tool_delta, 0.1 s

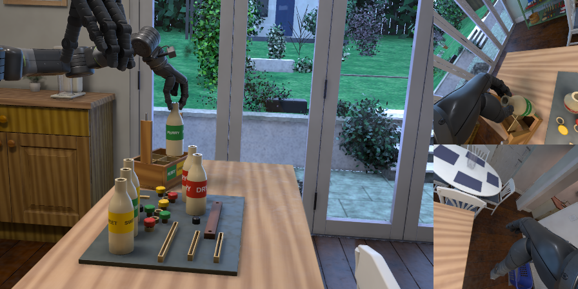R -169 34 662, 0 100 0, 85 0 -53, 96, tips 15 -12 123, 21 106 124, 4 106 125, -13 107 122, -28 104 102. L -123 216 1462, -1 100 -1, -73 -1 -68, 17, tips 15 -28 124, 24 -59 125, 5 -60 125, -11 -43 56, -22 -42 51. Base. Camera 494, 1 23 97, 100 -4 0

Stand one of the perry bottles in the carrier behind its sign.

R500499500500500500500t500500500 L455501491501500500485t502478493i498510497m500510496r500500500l501500501 B500500500
